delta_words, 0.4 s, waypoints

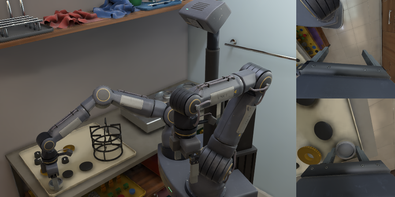R -474 951 1119, 0 100 0, 37 0 -93, 63. L 83 613 770, 0 100 0, 30 0 -95, 110. Base. Camera 1781, -2 44 90, 100 5 0

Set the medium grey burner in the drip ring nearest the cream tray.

R left 2 up 87 away 31 cw 5 close 10 L right 0 tipaway 0 B500500500
